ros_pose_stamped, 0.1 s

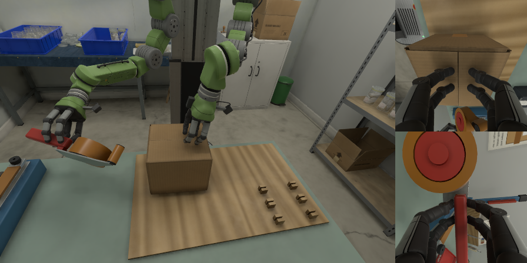R 573 -475 964, 91 -14 -39, 38 -9 92, 15, tips 18 -16 146, 18 15 146, -18 15 145, -18 -16 146. L 577 -78 970, 0 -25 -97, 100 0 0, 25, tips 18 21 146, 18 -20 146, -18 -21 147, -18 21 147. Base. Camera 1043 -148 1365, -77 15 -62, 13 99 7
right_pose: {position: {x: 0.5734, y: -0.4754, z: 0.9640}, orientation: {x: 0.639, y: 0.534, z: 0.367, w: 0.414}}
right_gripper: {position: 0.0153}
right_thumb: {thumb_x: 0.0181, thumb_y: -0.0161, thumb_z: 0.1460}
right_index: {index_x: 0.0184, index_y: 0.0152, index_z: 0.1455}
right_middle: {middle_x: -0.0184, middle_y: 0.0154, middle_z: 0.1454}
right_ring: {ring_x: -0.0184, ring_y: -0.0158, ring_z: 0.1457}
left_pose: {position: {x: 0.5769, y: -0.0783, z: 0.9700}, orientation: {x: 0.702, y: 0.701, z: -0.090, w: 0.090}}
left_gripper: {position: 0.0250}
left_thumb: {thumb_x: 0.0183, thumb_y: 0.0208, thumb_z: 0.1462}
left_index: {index_x: 0.0184, index_y: -0.0203, index_z: 0.1464}
left_middle: {middle_x: -0.0184, middle_y: -0.0205, middle_z: 0.1468}
left_ring: {ring_x: -0.0184, ring_y: 0.0205, ring_z: 0.1466}
base: {forward: 0.0000, left: 0.0000, turn_left: 0.000}

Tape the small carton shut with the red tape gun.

right_pose: {position: {x: 0.5719, y: -0.4730, z: 0.9651}, orientation: {x: 0.525, y: 0.593, z: 0.395, w: 0.465}}
right_gripper: {position: 0.0008}
right_thumb: {thumb_x: 0.0185, thumb_y: 0.0100, thumb_z: 0.1326}
right_index: {index_x: 0.0184, index_y: -0.0195, index_z: 0.1243}
right_middle: {middle_x: -0.0184, middle_y: -0.0201, middle_z: 0.1249}
right_ring: {ring_x: -0.0184, ring_y: 0.0209, ring_z: 0.1235}
left_pose: {position: {x: 0.5760, y: -0.0789, z: 0.9670}, orientation: {x: 0.702, y: 0.701, z: -0.091, w: 0.090}}
left_gripper: {position: 0.0267}
left_thumb: {thumb_x: 0.0184, thumb_y: 0.0206, thumb_z: 0.1462}
left_index: {index_x: 0.0184, index_y: -0.0222, index_z: 0.1473}
left_middle: {middle_x: -0.0184, middle_y: -0.0214, middle_z: 0.1468}
left_ring: {ring_x: -0.0184, ring_y: 0.0214, ring_z: 0.1468}
base: {forward: -0.0001, left: 0.0000, turn_left: 0.000}
